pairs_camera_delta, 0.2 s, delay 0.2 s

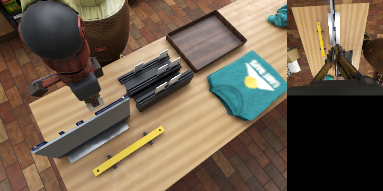R -141 14 520, -5 38 92, -54 -79 30, 3. Camera 1627, 6 -39 -92

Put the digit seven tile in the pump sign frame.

position x=-75 y=+49 z=-9 rotation rx=-0.3 ry=-0.4 rz=+0.1 grip=-3
